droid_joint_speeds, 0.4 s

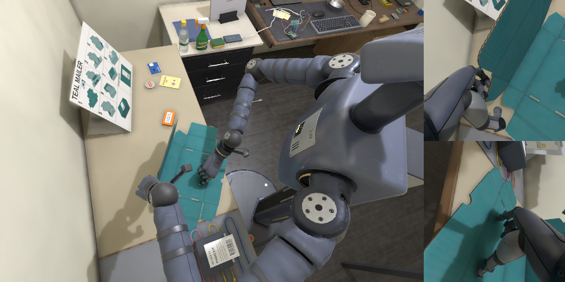R joints 53 21 -107 106 10 -37 8, 357 90 832, 49 10 -87, -19 98 1, 73, tips 15 -13 122, 15 106 123, 6 44 74, -10 40 66, -22 39 59. L joints 58 68 -74 118 59 -63 37, 459 272 978, -20 6 -98, -94 28 21, 27, tips 16 -17 106, 16 -75 107, 6 -44 74, -9 -40 66, -22 -39 59. Torso joints 797. Base. Camera 313 380 1747, 6 -44 -90, -92 -38 12

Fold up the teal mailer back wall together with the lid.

[0.00, 0.00, 0.00, 0.00, 0.00, 0.00, 0.00, 0.39, 0.000, 0.000, 0.000, 0.000, 0.000, 0.000, 0.000, 0.000, 0.000, 0.000, 0.000, 0.000, 0.000, 0.000, 0.000, -0.01, 0.02, 0.00, 0.03, 0.00, 0.01, -0.01, 0.73, 0.000, 0.000, 0.000, 0.000, 0.000, 0.002, 0.000, 0.000, 0.000, 0.000, 0.000, 0.000, 0.000, 0.000, 0.000, 0.000, 0.000, 0.000, 0.000]
